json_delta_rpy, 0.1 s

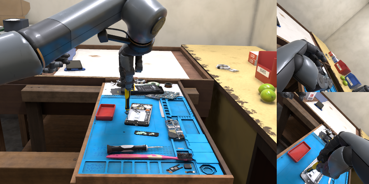R 697 -133 125, 2 7 -100, 22 97 7, 3, tips 17 35 123, 24 56 125, 6 54 124, -14 43 56. L 549 22 159, 89 -45 -2, -45 -89 -5, 43, tips 17 -17 124, 26 -76 125, 6 -76 125, -13 -40 67. Camera 451 -746 353, 39 85 -36, 91 -40 3

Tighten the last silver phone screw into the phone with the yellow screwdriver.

{"right": {"position": {"x": -0.1, "y": 0.7, "z": -0.4}, "rotation": {"roll": -0.1, "pitch": 0.0, "yaw": -11.2}, "grip": 0.00}, "left": {"position": {"x": 0.0, "y": -0.3, "z": 0.0}}}
